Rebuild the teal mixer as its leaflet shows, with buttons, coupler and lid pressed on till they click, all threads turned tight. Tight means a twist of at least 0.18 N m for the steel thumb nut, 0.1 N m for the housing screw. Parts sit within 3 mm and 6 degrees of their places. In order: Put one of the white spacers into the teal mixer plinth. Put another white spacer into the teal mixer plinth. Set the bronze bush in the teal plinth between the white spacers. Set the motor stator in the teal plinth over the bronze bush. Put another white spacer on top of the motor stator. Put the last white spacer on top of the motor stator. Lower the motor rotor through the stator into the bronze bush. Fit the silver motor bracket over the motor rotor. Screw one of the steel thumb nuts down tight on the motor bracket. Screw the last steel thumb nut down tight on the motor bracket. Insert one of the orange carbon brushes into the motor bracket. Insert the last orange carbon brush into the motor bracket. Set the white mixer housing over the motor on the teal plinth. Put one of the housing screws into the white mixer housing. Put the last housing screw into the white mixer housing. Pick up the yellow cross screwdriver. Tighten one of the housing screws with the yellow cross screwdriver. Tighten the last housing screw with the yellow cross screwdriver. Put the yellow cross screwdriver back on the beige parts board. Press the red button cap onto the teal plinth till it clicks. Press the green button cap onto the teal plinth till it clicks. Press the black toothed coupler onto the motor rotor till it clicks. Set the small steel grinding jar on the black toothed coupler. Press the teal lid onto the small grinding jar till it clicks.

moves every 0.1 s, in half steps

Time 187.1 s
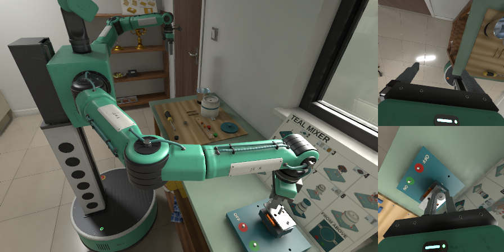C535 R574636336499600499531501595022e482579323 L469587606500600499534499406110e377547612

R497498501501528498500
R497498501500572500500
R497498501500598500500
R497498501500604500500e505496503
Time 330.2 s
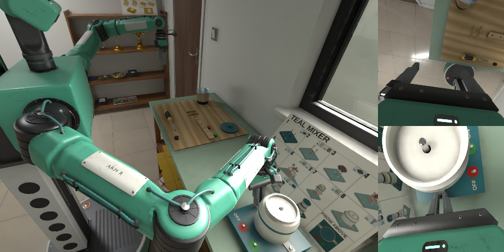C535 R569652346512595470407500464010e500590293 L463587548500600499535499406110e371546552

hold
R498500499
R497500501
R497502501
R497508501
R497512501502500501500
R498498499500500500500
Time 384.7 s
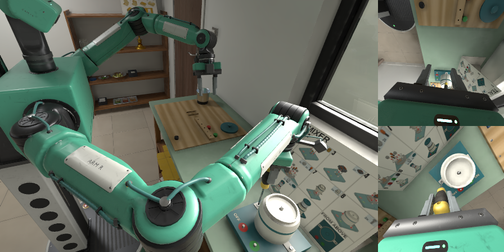C535 R569617346505600498475499403033e497573286 L525588430508593464598500521050e443527501

R496502500500538500500
R497502501500534500500
R497502501500534500500e504498506
R497502501500540500500
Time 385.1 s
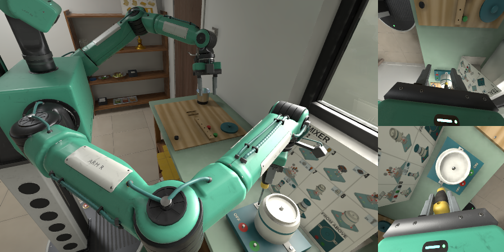C535 R569618346505600497450500413033e497573286 L525588430508593464598500521050e443526501

R496502498502562501500
R496502498502588501500
R496502500500600500500e509500513
R495502502500602500500
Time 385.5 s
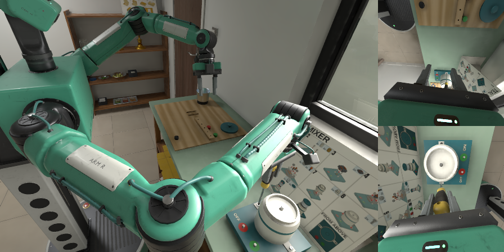C535 R569618345503600495410500456033e498573287 L525588430508593464598500521050e443526501

R496502500500602500500
R497502501500594500500e507502513
R497502501500560500500
R497502501500522500500
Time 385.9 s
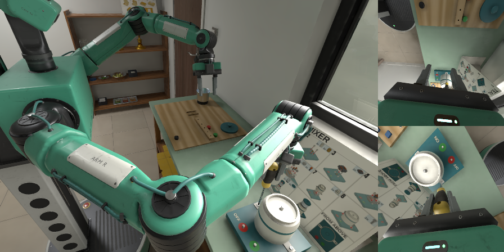C535 R569618346500600494402501517033e498573288 L525588430508593464598500521050e443526501

hold
hold
R497498501
R496494500500502500500
hold
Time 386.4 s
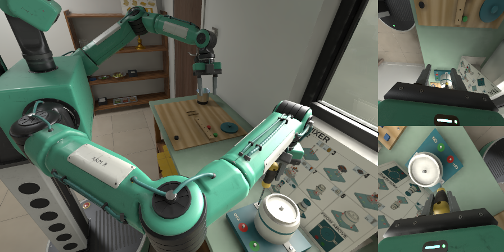C535 R569617345500600495402501520033e498573288 L525588430508593464598500521050e443526501

hold
hold
R496494503
hold
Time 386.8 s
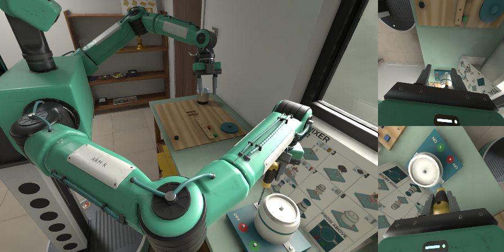C535 R569617345500600495402501520033e498573288 L525588430508593464598500521050e443526501

R497494501
R497496501500494500500
R497496501500458500500
R497496501500418500500e503494504
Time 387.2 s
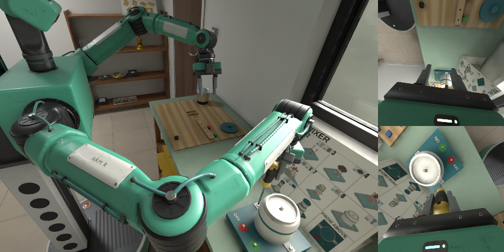C535 R569617346500600495400501506033e498573288 L525588430508593464598500521050e443526501

R499496502500400500500
R499496502500398500500
R497498501498400499500
R497498501498400499500e497500496
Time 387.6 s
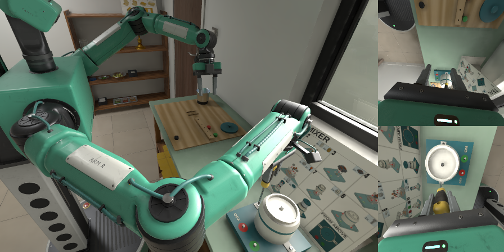C535 R569617346504600496424500435033e497573287 L525588430508593464598500521050e443526501

R498496504500400500500
R498496504499400502500
R497498501499398502500e498500499
R497498501500398500500
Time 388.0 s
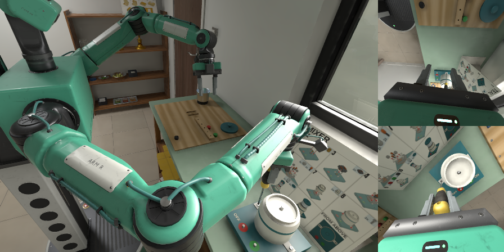C535 R569617346505600499490499400033e497572286 L525588430508593464598500521050e443526501

R496496503498400499500
R496496503498400499500
R496496503500400500500e501498503
R497498501500400500500
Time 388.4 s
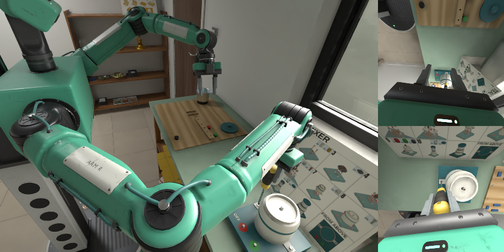C535 R569617346504600502562499422033e496573285 L525588430508593464598500521050e443526501

R497496501498400499500
R495496502498398499500
R495496502500398500500e508500511
R495498502500400500500
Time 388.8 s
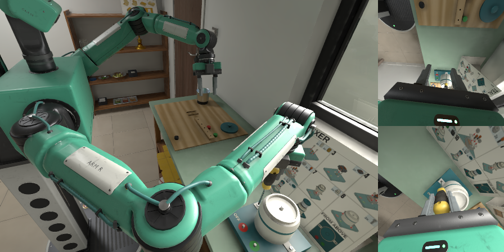C535 R569617346501600504599499488033e497573285 L525588430508593464598500521050e443526501

R497496501498400499500
R496498500498400499500e509496513
R495496502500400500500
R496496500500398500500
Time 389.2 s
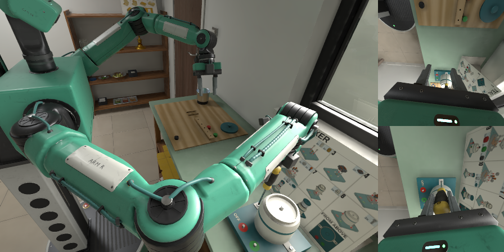C535 R569617346498600503580500560033e497573287 L525588430508593464598500521050e443526501

R497496501498398499500
R497496501498400499500e507498513
R496498500500400500500
R496498500500406500500
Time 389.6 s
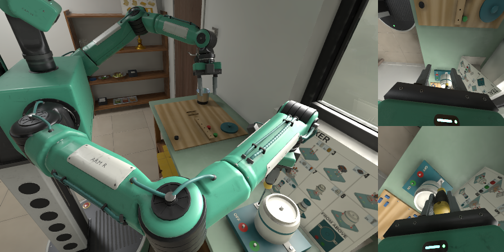C535 R569617346496600500516501599033e498573288 L525588430508593464598500521050e443526501

R497502501500442500500
R497504501500488500500
R497504501500540500500e501498503
R496504503500580500500
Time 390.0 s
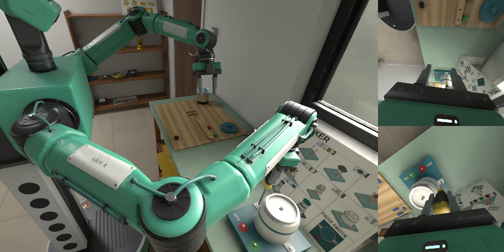C535 R569617346496600499503501600033e498573288 L525588430508593464598500521050e443526501

R497504501500598500500
R497502501500602500500
R497502501500604500500e500500500
R497502501500604500500
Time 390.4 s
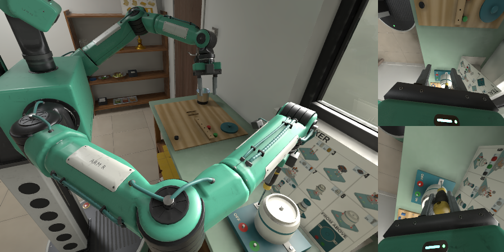C535 R569618346498600502571500571033e498573287 L525588430508593464598500521050e443527501

R499502502500602500500
R499502502500602500500e500500500
R497502501500602500500
R498502499500598500500
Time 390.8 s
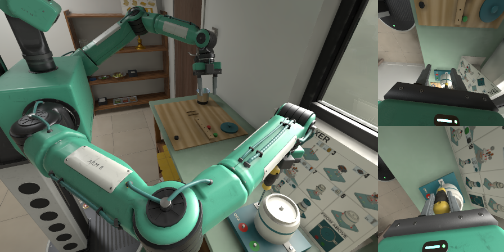C535 R569618346501600503600499501033e497573286 L525588430508593464598500521050e443526501

R498502499500574500500
R498502499500548500500
R498502499500538500500e501494503
R498502499500536500500
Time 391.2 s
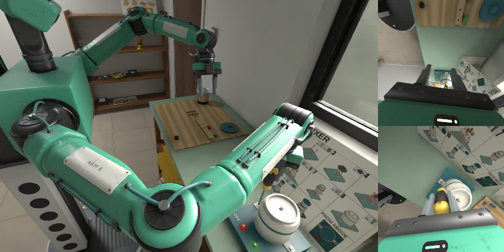C535 R569618346503600503591499459033e496573285 L525588430508593464598500521050e443526501

R497498501500500500500
hold
hold
hold
hold
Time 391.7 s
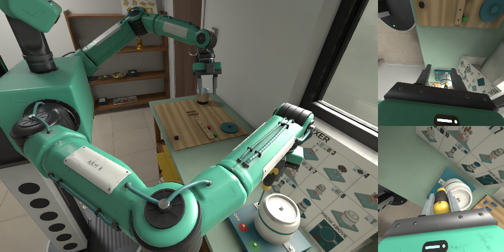C535 R569618346503600503591499459033e496573285 L525588430508593464598500521050e443527501

R497498501500502500500
R497502501500512500500
R497504501500524500500
R497504501500530500500
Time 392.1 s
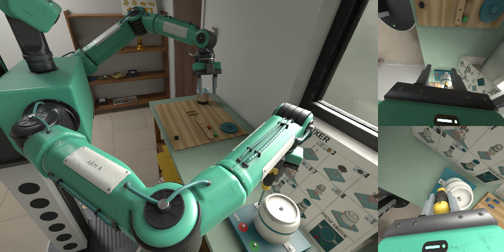C535 R569618346503600503587499451033e496573285 L525588430508593464598500521050e443527501

R500504500500528500500
R500504500500518500500
hold
R497504501
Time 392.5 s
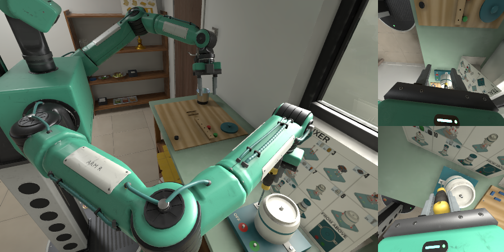C535 R569618346503600503580499440033e496573285 L525588430508593464598500521050e443527501

hold
R497504501500500500500
R497502501500490500500
R497500501500480500500
R497492501500486500500
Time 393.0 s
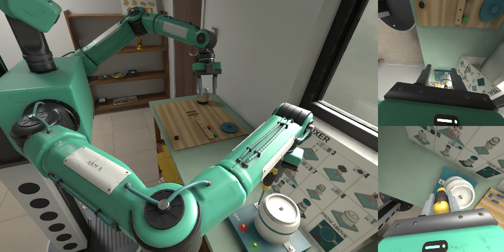C535 R569618346503600503584499447033e496574285 L525588430508593464598500521050e443527501

R496480500500492500500
R485468495500484500500
R469466487498472499500
R450474475498464499500
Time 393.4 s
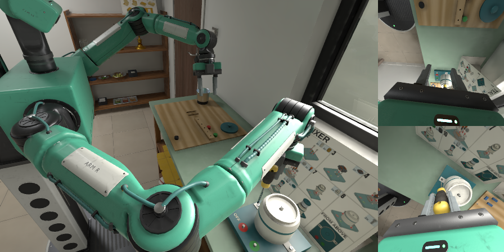C535 R566613345503600503591499458033e495572283 L525588430508593464598500521050e443527501

R439484465500458500500e465496454
R443490454502452501500
R456492445500450500500
R474496440499448502500
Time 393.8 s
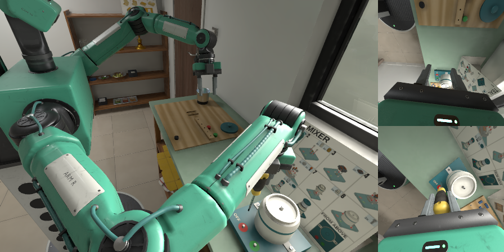C535 R555611335502600504600498492033e486572271 L525588430508593464598500521050e443526501

R489496437499446502500
R502496434500446500500
R511496436498446499500
R523496440498446499500
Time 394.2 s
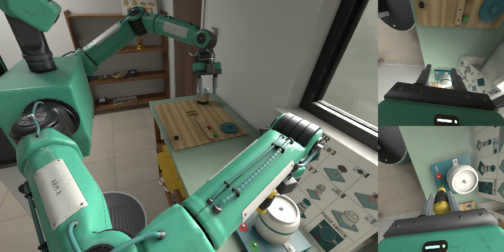C535 R555611320499600504594500533033e480574266 L525588430508593464598500521050e443526501

R534496445500446500500
R543498454500444500500e516494517
R549498464498444499500e525492526
R553498479499446497500e535492537
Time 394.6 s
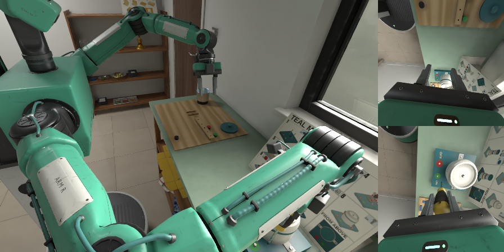C535 R565610309497600503572500569033e483573269 L525588430508593464598500521050e443526501

R555504494499446497500
R557502506498446499500
R555502514498448499500
R544504515499460497500
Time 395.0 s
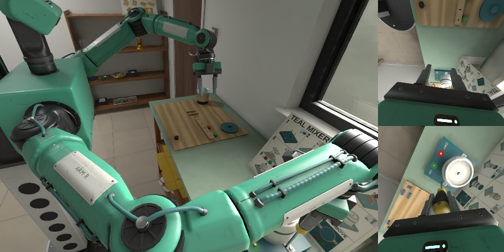C535 R578612309496600501539500592033e492572280 L525588430508593464598500521050e443527501

R530502511499472497500
R513500506
R501498503500496500500
hold
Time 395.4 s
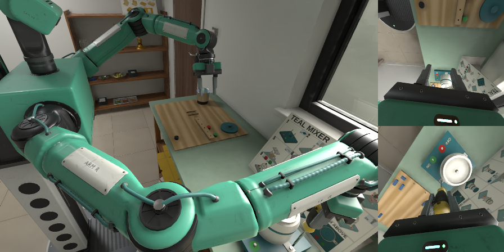C535 R582613310496600501527500596033e496571284 L525588430508593464598500521050e443527501

hold
hold
hold
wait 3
R498504504e504494506 Le507496499
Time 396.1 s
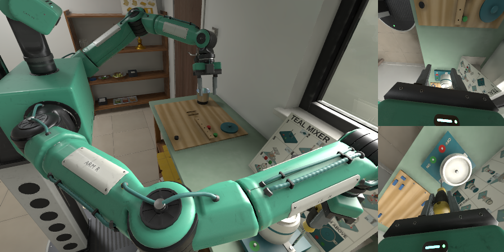C535 R583613310496600501527500596033e496571284 L525588430508593464598500521050e443527501

R498510504498500499500
hold
R497500501
hold
hold
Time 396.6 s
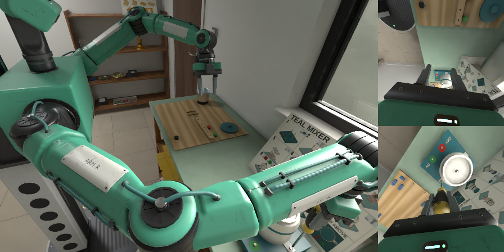C535 R583615311496600500527501596033e496571284 L525588430508593464598500521050e443526501

hold
R496500503
R497506501
R497508501
R496508500
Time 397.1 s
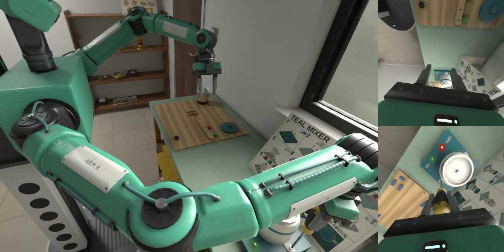C535 R583616311496600500527501596033e496571284 L525588430508593464598500521050e443526501

R497506501
R497496501
hold
hold
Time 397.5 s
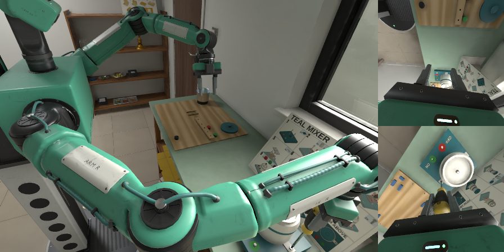C535 R583616311496600500527501596033e496572284 L525588430508593464598500521050e443526501

hold
hold
hold
R497500501
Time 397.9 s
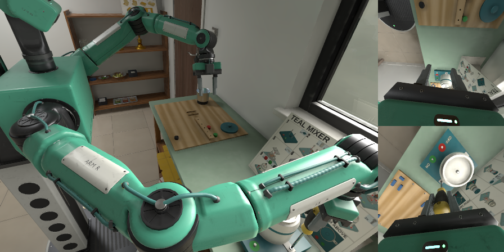C535 R583616311496600500527501596033e496572284 L525588430508593464598500521050e443526501

R497504501500508500500
R498504504500542500500
R498504504500580500500
R499506502500598500500
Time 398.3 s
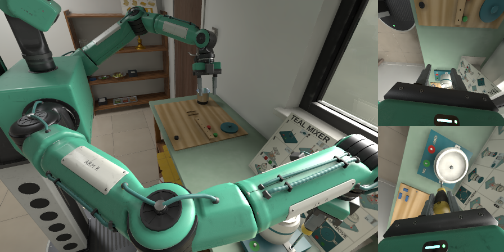C535 R583616311497600501563501578033e496572284 L525588430508593464598500521050e443526501

R497506501501600498500e499502497
R497504501501602498500 Le504504497
R497504501500602500500
R500504500500602500500
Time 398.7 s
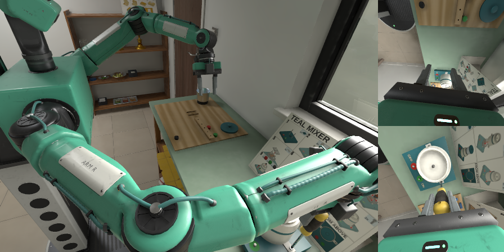C535 R583617311500600503599500512033e494571282 L525588430508593464598500521050e443526501

R497504501500600500500
R498504499500600500500
R498504499500602500500
R498504499500602500500
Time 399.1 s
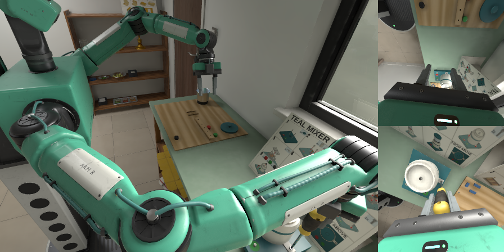C535 R583617311503600502579499439033e494573281 L525588430508593464598500521050e443526501

R497504501500602500500e503500504
R498504499500600500500
R496504498502596501500
R496504498502574501500
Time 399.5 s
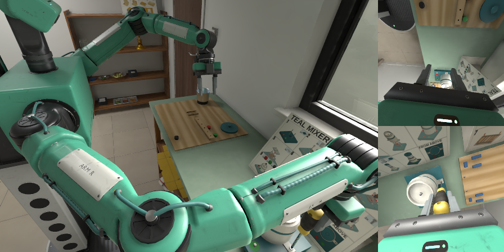C535 R583617311505600500519499402033e493573281 L525588430508593464598500521050e443526501

R496504500500548500500
R497504501500536500500
R497504501500534500500
R497504501500532500500e505496507
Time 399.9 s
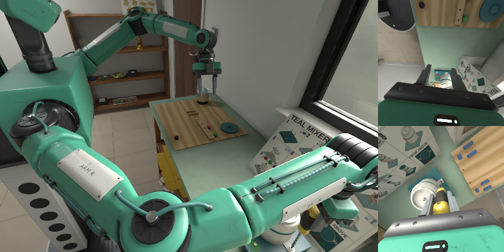C535 R583617311505600498491498400033e493573281 L525588430508593464598500521050e443526501

R496504500502538501500
R496504500502562501500
R496504500500586500500
R496504500500598500500
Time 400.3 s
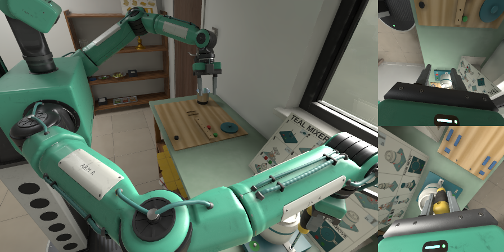C535 R583617310504600496442499419033e494573281 L525588430508593464598500521050e443527501

R496504500502602501500e506498510
R496504500502602501500
R496504503500600500500
R495504502500600500500
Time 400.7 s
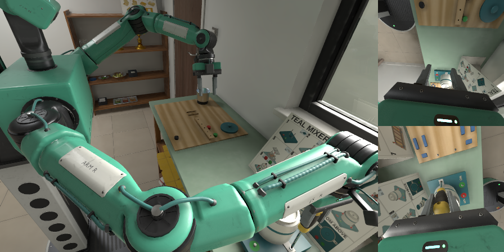C535 R583617310501600494402500482033e495573283 L525588430508593464598500521050e443525501

R495504502503600499500e510502512
R496504500503600499500
R496504503502594501500
R496504503502560501500
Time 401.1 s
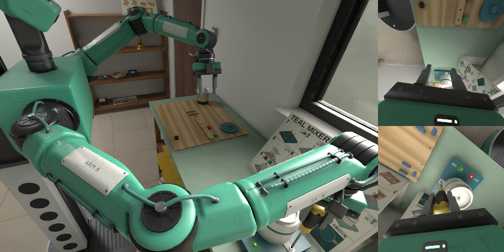C535 R583617310498600495414501550033e496573284 L525588430508593464598500521050e443526501

R496504503
hold
hold
R496500503500500500500
R496496503
